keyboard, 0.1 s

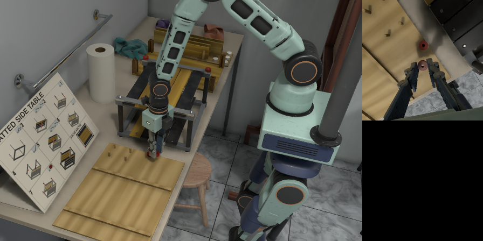R -23 980 1038, -1 100 0, 62 1 78, 23. Camera 1049, 4 63 78, 100 -7 0

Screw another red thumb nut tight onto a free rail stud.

> a3 r21 w3 q1 x5
